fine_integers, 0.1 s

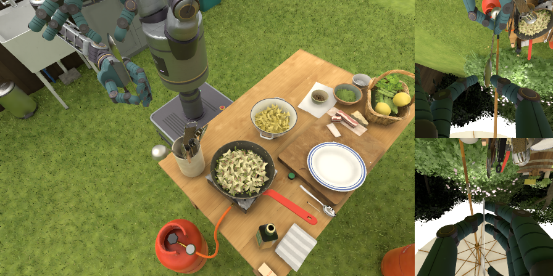R 500 483 472, 6 100 -2, -100 6 -1, 0, tips 0 -13 231, 37 11 234, 0 12 234, -37 12 234. L 493 470 723, 46 60 -65, -86 48 -17, 34, tips 0 33 231, 37 -164 207, 0 -30 234, -37 -164 207. Camera 667 1140 1091, -30 -46 -84, -73 67 -10
50002,48345,47235,-11887,12447,11501,0,0,-1340,23063,3685,1132,23388,0,1152,23385,-3685,1163,23410,49275,46992,72269,-12459,19408,3552,3398,0,3262,23150,3685,-16393,20674,0,-2965,23406,-3685,-16419,20675

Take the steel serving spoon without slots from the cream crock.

49814,48385,47342,-11846,12521,11570,0,0,1067,21829,3685,-171,22788,0,-231,22791,-3685,-179,22798,47607,44780,74584,-12473,19411,3563,3436,0,3291,23083,3685,-16387,20680,0,-3061,23458,-3685,-16413,20681
